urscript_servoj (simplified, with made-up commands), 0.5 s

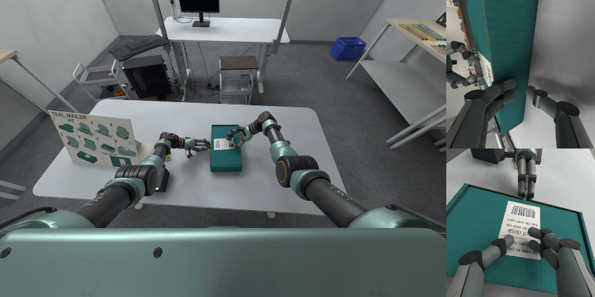R joints 42 -3 35 44 -79 -24, 606 -42 87, -1 71 -71, 96 21 20, 22, tips 0 -19 145, 12 20 147, -12 20 146. L joints 37 4 27 -113 68 64, 603 94 37, 21 -81 -55, -1 56 -83, 14, tips 0 16 145, 12 -15 146, -12 -15 146. Torso joints 775. Base. Head 0 57. Camera 123 -1 773, 54 0 -84, 0 -100 0
right: servoj([0.7273, -0.0517, 0.6119, 0.7631, -1.3816, -0.4253])
right: rq_move(211)
right: set_thumb([0.000, -0.019, 0.145])
right: set_index([0.012, 0.020, 0.147])
right: set_middle([-0.012, 0.020, 0.146])
left: servoj([0.6376, 0.0744, 0.4658, -1.9801, 1.1836, 1.1176])
left: rq_move(226)
left: set_thumb([0.000, 0.016, 0.145])
left: set_index([0.012, -0.015, 0.146])
left: set_middle([-0.012, -0.015, 0.146])
set_torso([0.775])
set_base([0.000, 0.000, 0.0000])
set_head([-0.0013, 1.0005])

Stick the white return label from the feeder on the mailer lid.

right: servoj([0.7605, -0.1204, 0.5305, 0.7242, -1.3058, -0.4126])
right: rq_move(204)
right: set_thumb([0.000, -0.023, 0.147])
right: set_middle([-0.012, 0.020, 0.147])
left: servoj([0.6500, 0.0741, 0.4411, -1.9763, 1.1789, 1.1065])
left: set_middle([-0.012, -0.014, 0.146])
set_base([0.000, 0.000, 0.0001])
